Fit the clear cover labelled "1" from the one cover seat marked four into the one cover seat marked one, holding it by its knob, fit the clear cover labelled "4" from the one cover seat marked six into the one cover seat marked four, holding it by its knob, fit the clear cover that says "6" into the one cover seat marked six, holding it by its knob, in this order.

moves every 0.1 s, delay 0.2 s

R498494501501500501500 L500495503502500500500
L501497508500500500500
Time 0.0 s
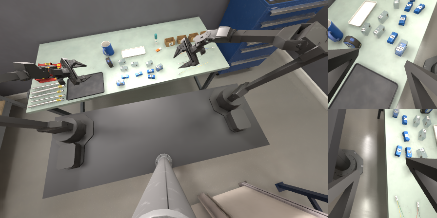C569 R517629377439579502454462581066 L378640372542567561550539423066

L502501518497499500487
L508511529492498499500
R498494501501500502500 L515522538486497499488
L527535540481496500500
L539545538479494501487
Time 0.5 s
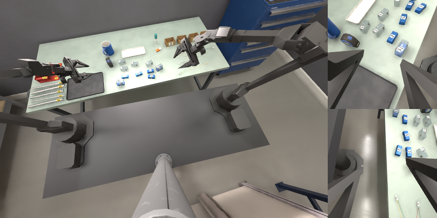C569 R517629377439579502454463581066 L379643377542570557553532421042

L549547531480493503500
L556543521482493505500
L554537513486494506500
L547532507491496505500
L533527504496498504500
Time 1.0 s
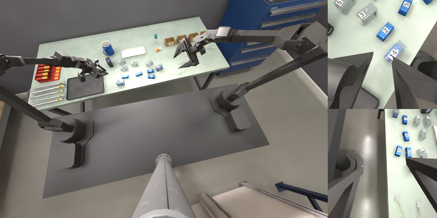C569 R517629377439579502455463581066 L396663387537586536563506423028

L518523503499499503500
L507516504
L502507505
L501500506502499500500
hold
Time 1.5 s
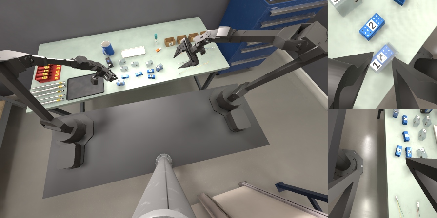C569 R517629377439579502455463581066 L407675386531590530565503424028

hold
L502496505502500499492
L503503503501500500500
L504510502500500500500
L504514501
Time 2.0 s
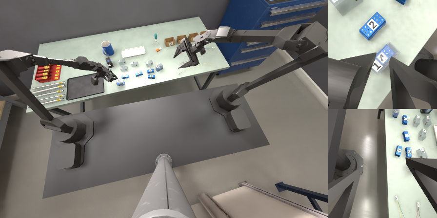C569 R517629377439579502455463581066 L407675387531590530565503424020

L505513501
R498494502 L503509503501499500500
L502506503
L501504503
L501502504
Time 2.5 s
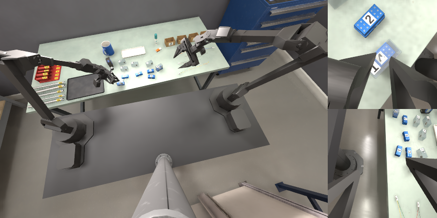C569 R517629377439579502455463581066 L408681386531591529565502424020

L501500504
L501499504
hold
hold
L501496504502500500480
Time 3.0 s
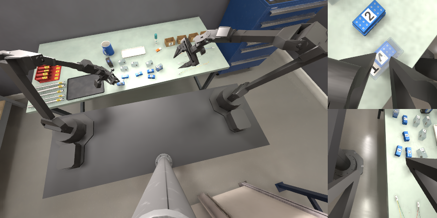C569 R517629377439579502455463581066 L408683385530591528566502425020

hold
hold
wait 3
L501490505502500499500
L502483505503500499500
L502476505
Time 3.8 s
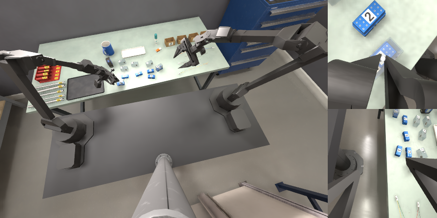C569 R517629377439579502455463581066 L408683386530591529566502425006

L505467506504501499500
L518459510504503498500
L534457515504505498500
L556467521504507498500
L571479524503508499500
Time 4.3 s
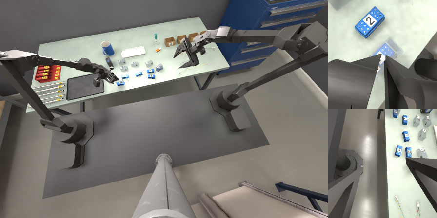C569 R517629377439579502455463581066 L408679386531591529566502425006

L581489525502509500500
L585496523501509500500
L586493526502509500500
L585492527503509499500
L580491526503508499500
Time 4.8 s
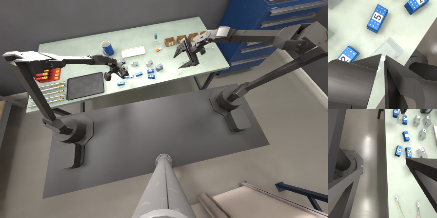C569 R517629377439579502455463581066 L430673392534590527561501421006

L574491522503507499500
L562494519502506499500
L550499517502505499500
L533502514
L519503512503501498500
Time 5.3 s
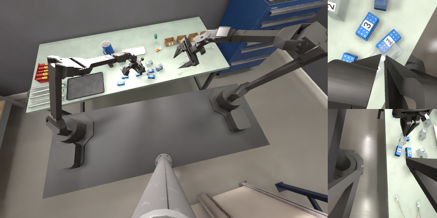C569 R517629377439579502455463581066 L462673400536590524553501415006

L510499509
hold
hold
hold
L505493505502500499500
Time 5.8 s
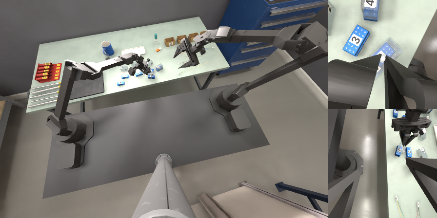C569 R517629377439579502455463581066 L471678403537590522550501413006

L504496503
L504497502
L505496501
L505496501501500499500
hold
hold
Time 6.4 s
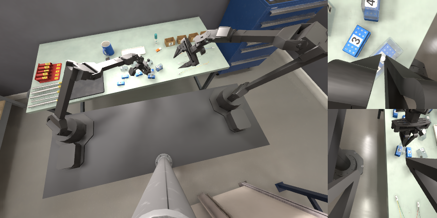C569 R517629377439579502455463581066 L472679404537590523550502413006

hold
L505486504502500498500
L506483504503500498500
L505488504
L504494504502500498500
L503496504
L502498503
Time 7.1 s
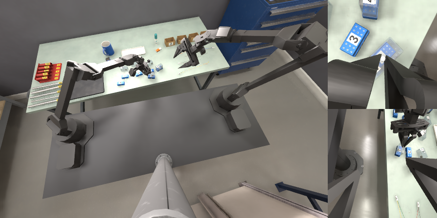C569 R517629377439579502455463581066 L472680403537590523550501413006

L502497503501499499500
hold
hold
hold
L502495504502500499500
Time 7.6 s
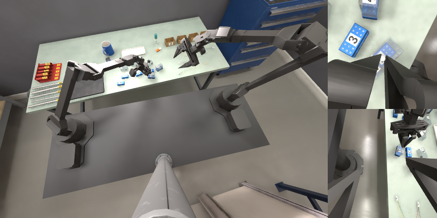C569 R517629377439579502455463581066 L472681403537590523550501414006

L502496505
L502498505
L502498505
L503493506503500498500
L503490505
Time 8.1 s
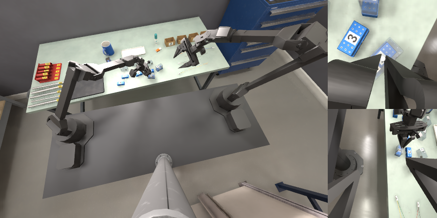C569 R517629377439579502455463581066 L472683403537590523550501414006

L503489505
hold
hold
L503489504502499498514
hold
hold
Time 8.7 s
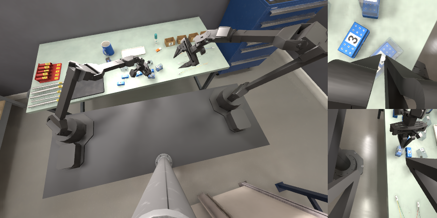C569 R517629377439579502455463581066 L472683403537590524550502414006

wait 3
R493495512500501501500 L502474504503500498500
R487497523499503500500 L500459503
R478501538498505499500 L493444496504500497500
R471505550496508498500 L485432487
R466512558494510497500 L474431474505499496500
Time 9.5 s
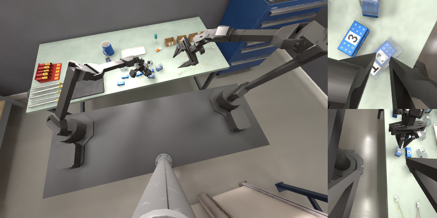C569 R515629379439579502455463581066 L471683403537590523550502414020

R462519562493512496487 L464438463
R461529561492513496500 L458448453504499497500
R460538559492514496483 L455457448
R463547555493514495500 L454466447503499498500
R467552552493515495488 L456473450
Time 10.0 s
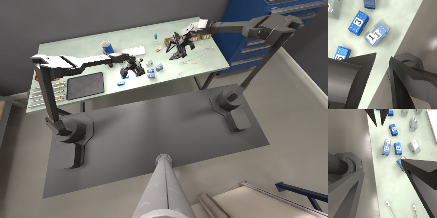C569 R503637399444583502466475590053 L460665390537589525550503414020

R473555545494514495500 L460478456
R478555539494513496500 L466482463
R483549532495512496500 L473484471
R486541527496511497500 L480485479
R489530520498508499500 L488486488502499499500
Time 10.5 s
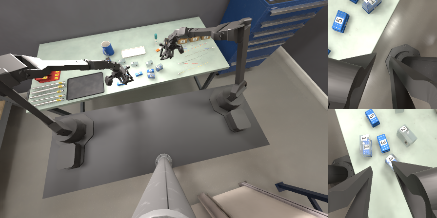C569 R491661417452588502484489598028 L443659370537589525550503414020

R491520515
R493508511
R495499509502502502500 L500490501
hold
hold
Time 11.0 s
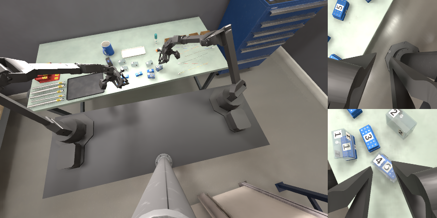C569 R488676423457590501493495600028 L438658364537590525551503414020

R495495508502501502492
R494499509
R493503510
R494504510
R495504507502501501500
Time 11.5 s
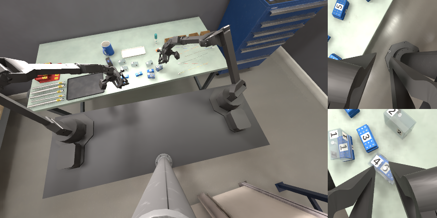C569 R487678424456590502494495600020 L437658363537590525551503414020

R496503505
R496500505501501502500
R496498504501501502500
R496496504
hold
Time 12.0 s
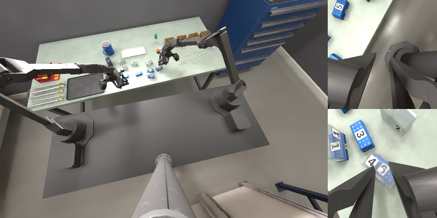C569 R487682425457590502494495600020 L437658363537590525551503414020

hold
hold
R497493504501500501500
R498494504
R498494504501500500500
hold
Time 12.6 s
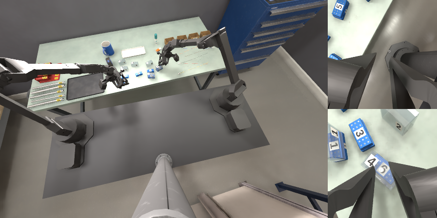C569 R487684425457590502494495600020 L437658363537590525551503414020

R497492504501500501500
hold
hold
R496491504501500502480
hold
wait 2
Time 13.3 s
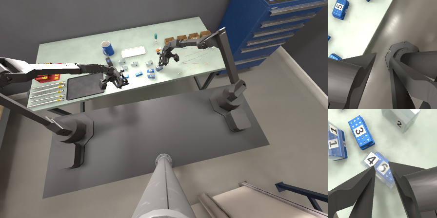C569 R488684424458591501494496600020 L437658363537590525551503414020

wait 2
R494480507503500503500
R492469508504500504500
R492461508
R492453507504501504500
R491441504504503504500
R487434499504504504500
R472432487505505505500
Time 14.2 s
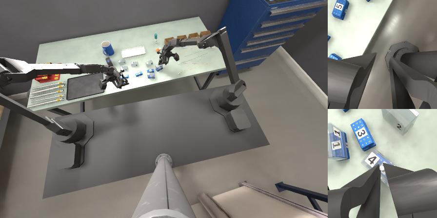C569 R487681425458591501494496600005 L437658363537590525551503414020

R454438473506505506500
R441460458504505504500
R434480448503504503500
R433487446503504503500
R437495448502504502500
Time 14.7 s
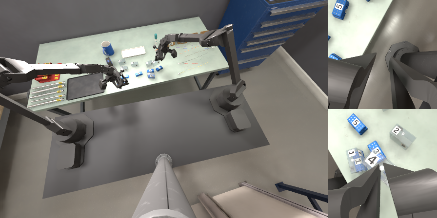C569 R479667418457590507504495600005 L437658363537590525551503414020

R445507458503505503500
R454517469503504503500
R468526483503504504500
R479527495
R487521503
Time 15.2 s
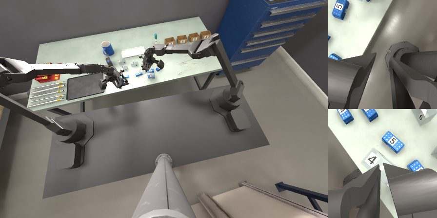C569 R457668399457590510511494599005 L437658363537590525551503414020

R491512505
R492503504501501503500
hold
hold
hold
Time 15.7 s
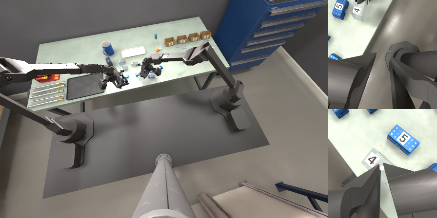C569 R452681395456589512514493599005 L437658363537590525551503414020

R494493505
R494497506
R494500506
R494499505
R493496505
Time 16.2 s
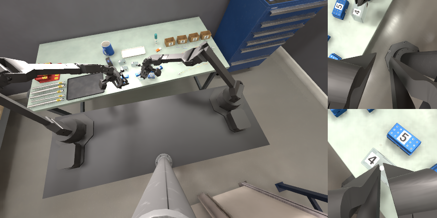C569 R452683395456589512514493599005 L437658363537590525551503414020

hold
hold
hold
R494489504502501503515
hold
hold
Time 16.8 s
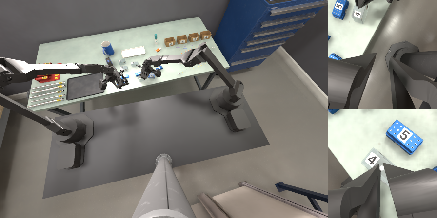C569 R452686395456589512514494599005 L437658363537590525551503414020

hold
hold
hold
R495470502502500504500
R497452501503500505500
R512439496503500506500
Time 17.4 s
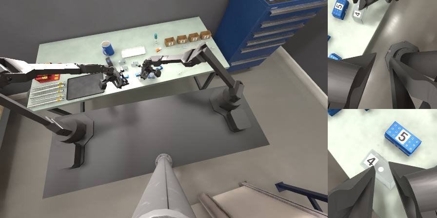C569 R452685396456589513515493599020 L437658363537590525551503414020

R528432490 L502490504
R548441481 L505494511503498498500
R563453474 L509498520503497499503
R570465472501501504500 L515504533503494498500
R571472471 L521511543502493498505
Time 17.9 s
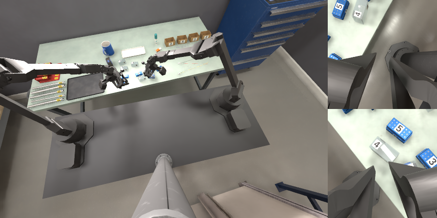C569 R463673391454588514514492599020 L438658364537590525552503414020

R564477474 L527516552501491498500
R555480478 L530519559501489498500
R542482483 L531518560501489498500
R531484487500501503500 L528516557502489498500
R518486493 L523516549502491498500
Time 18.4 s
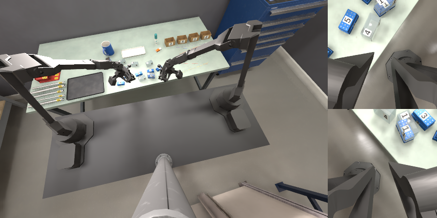C569 R491668379454588514514492599020 L446666380534589529562502422026

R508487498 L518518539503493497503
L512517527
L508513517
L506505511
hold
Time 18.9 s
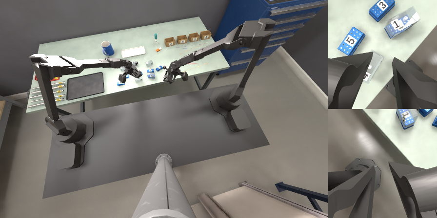C569 R498667375454588513514493599020 L453676395532589533570501429029

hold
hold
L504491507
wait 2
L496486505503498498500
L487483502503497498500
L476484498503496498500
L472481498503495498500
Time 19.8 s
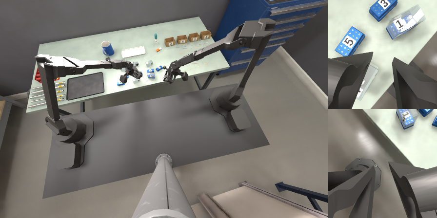C569 R498667375454588513515494599020 L453679395532589533570501429029

L475483500
L481485501503496498500
L490485502
hold
hold
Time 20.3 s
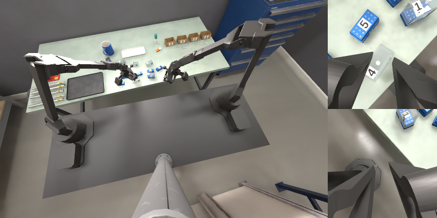C569 R498667375454588513515494599020 L443680392530589534573501432029

hold
L502493506503500498491
L502502505502500499500
L501506504
L500508503
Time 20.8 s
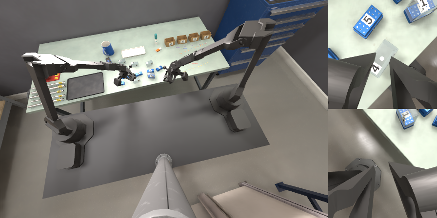C569 R498667375454588513515494599020 L441680392530589534574501433020

L501504504
hold
L502498505
hold
hold
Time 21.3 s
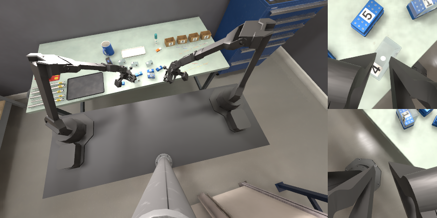C569 R498667375454588513515493599020 L441684391529589534574501433020

hold
L502494505502499499480
hold
hold
hold
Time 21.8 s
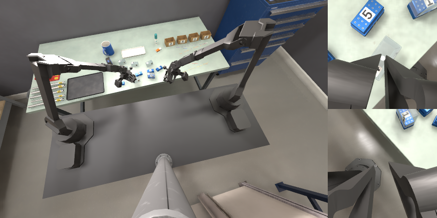C569 R498667375454588513515493599020 L441685392529589534575501433006

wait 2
L501481505502501499500
L498469505503502498500
L488457503503505499500
L476450501504508498500
L457456498503511499500
L442467495502512499500
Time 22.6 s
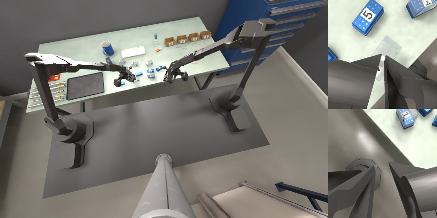C569 R498667375454588513515493599020 L440683391529590533573501432006

L435478494501511499500
L438486493501510499500
L449496492500509499500
L461504491499507499500
L475507495499504500500
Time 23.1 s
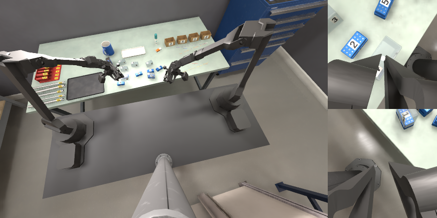C569 R498667375454588513515493599020 L421674388533590528559503419006

L487507500
L495505501
L499503501
hold
hold
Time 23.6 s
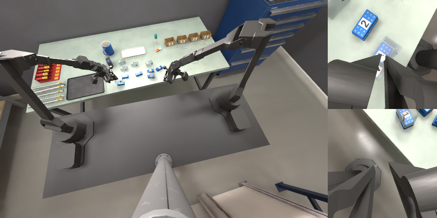C569 R498667375454588513515493599020 L407678385535591523552502414006

L501499504502500500500
L503500506
L503501506
L504501505
L503501506503499500500
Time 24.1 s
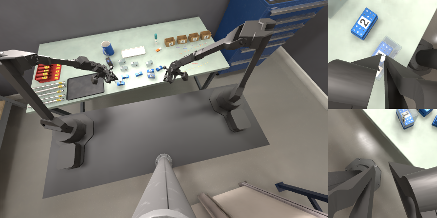C569 R498667375454588513515493599020 L407679385535591523552502414006

L501501506
L500501506
L500501504
L500500503
hold
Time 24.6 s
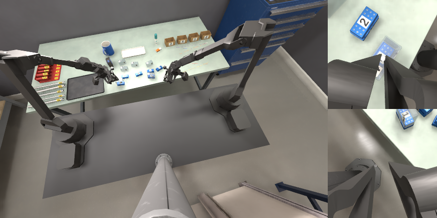C569 R498667375454588513515493599020 L407681386534591524552503415006

hold
L500495503501500498500
L500491503501501497500
L500494502
L500498502501500500500
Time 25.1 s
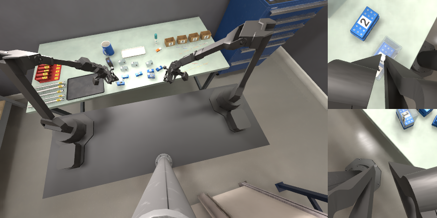C569 R498667375454588513515493599020 L407681386535590525552504415006

L501500502
L501501501
L501500501501500501500
hold
hold
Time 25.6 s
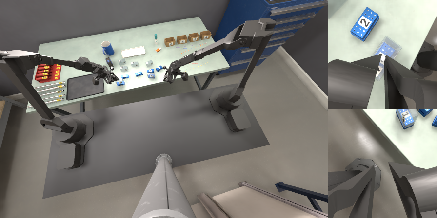C569 R498667375454588513515493599020 L407681386536590525552503414006

L501491500502499499500
L501484500503499498500
L501482500
hold
hold
hold
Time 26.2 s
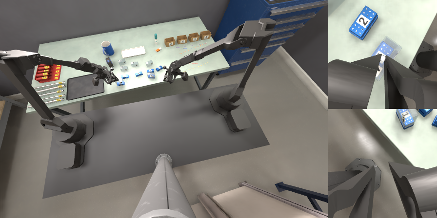C569 R498667375454588513515493599020 L407681385536590525552503415006

L501490503503499500500
L501494503504498501500
L501497504
L501499505503499501500
L501500505
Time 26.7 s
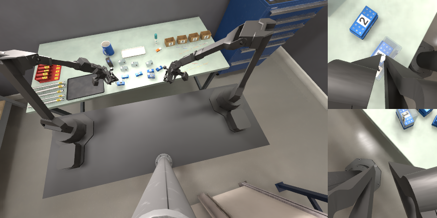C569 R498667375454588513515493599020 L407680385535590526553503415006

L500501504
L501500504
hold
hold
hold
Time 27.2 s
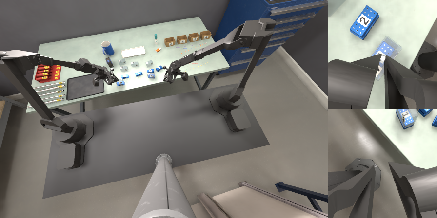C569 R498667375454588513515493599020 L407681385534590527553505416006

L501496505
hold
L501498505
L500500504
L500501504502499500500
L500502504
L500500503
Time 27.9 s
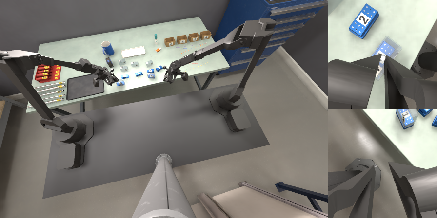C569 R498667375454588513515493599020 L407682385534590527553505416006

L501497503
L501495503
hold
hold
L501495503501500499514
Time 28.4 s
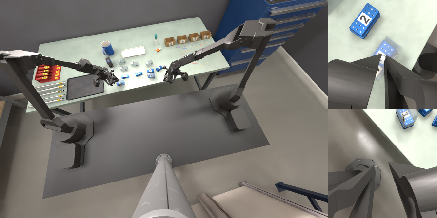C569 R498667375454588513515493599020 L407683385534590528554506416006

hold
hold
hold
L503483504502500499500
L506472507503499499500
L514466521503497498500
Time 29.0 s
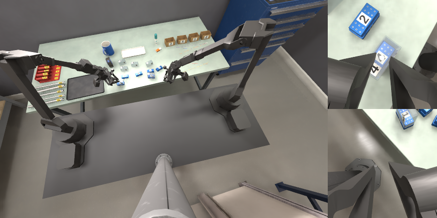C569 R498667375454588513515493599020 L407683385534590528554505416020

L523465539504495498503
L534470560504493497500
L540478573503492497500
L544488577502492497500
L544491577502492498505
